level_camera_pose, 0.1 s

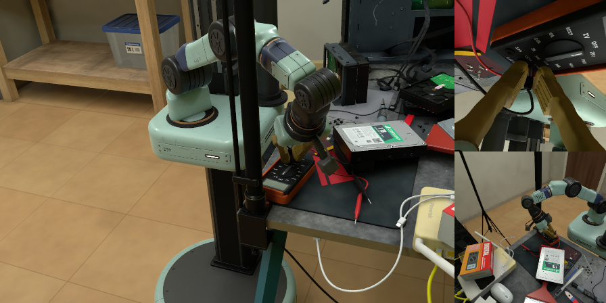R 82 494 777, -12 82 55, -98 0 -20, 8. Camera 541, -4 53 85, 100 8 0
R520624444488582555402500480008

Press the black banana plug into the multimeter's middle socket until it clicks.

R520624444491590542402500480008
